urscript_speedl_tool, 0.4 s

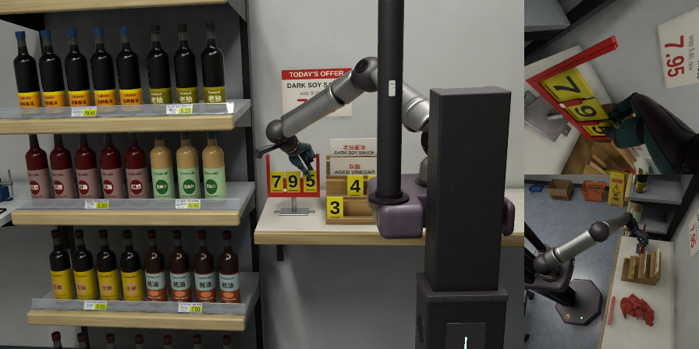R 135 516 1881, 49 87 4, 11 -11 99, 0, tips 14 40 124, 23 53 125, 4 54 125, -10 43 56, -22 42 51. Camera 656, -1 26 96, 100 4 0

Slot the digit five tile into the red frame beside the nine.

speedl(in_tool([-0.021, 0.005, -0.037, 0.00, 0.00, 0.00]), a=5)
rq_move(209)
set_thumb([-0.004, -0.058, 0.016])
set_index([0.005, 0.048, 0.007])
set_middle([0.002, 0.043, 0.010])
set_ring([0.001, 0.000, 0.009])
set_little([-0.001, -0.002, 0.006])
